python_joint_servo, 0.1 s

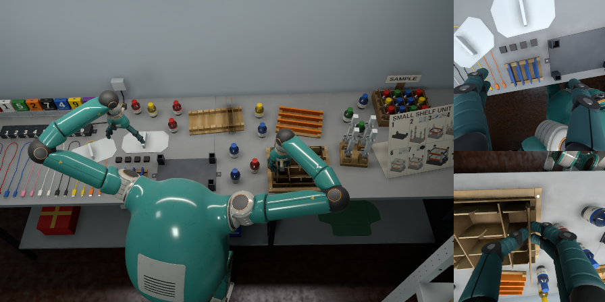R joints 124 109 -82 132 110 -84 -56, 382 -308 109, 4 8 -100, -28 96 7, 0, tips 0 -8 145, 12 7 146, -12 7 147. L joints 75 132 -11 126 -41 98 -49, 294 326 249, 0 0 -100, 0 -100 0, 126, tips 0 75 145, 12 -74 147, -12 -74 147. Torso joints 347. Base. Camera -523 -407 1551, 54 19 -82, 26 -96 -5
right.servo_j([2.166, 1.900, -1.423, 2.302, 1.928, -1.467, -0.980])
right.gripper.move(0.000)
right.move_thumb(0.000, -0.008, 0.145)
right.move_index(0.012, 0.007, 0.146)
right.move_middle(-0.012, 0.007, 0.147)
left.servo_j([1.305, 2.297, -0.195, 2.205, -0.713, 1.710, -0.856])
left.gripper.move(0.126)
left.move_thumb(0.000, 0.075, 0.145)
left.move_index(0.012, -0.074, 0.147)
left.move_middle(-0.012, -0.074, 0.147)
torso.move(0.347)
base.move(0.000, 0.000, 0.000)

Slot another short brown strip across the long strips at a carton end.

right.servo_j([2.157, 1.908, -1.427, 2.314, 1.918, -1.454, -0.980])
right.move_thumb(0.000, 0.004, 0.139)
right.move_index(0.012, -0.001, 0.142)
right.move_middle(-0.012, -0.004, 0.142)
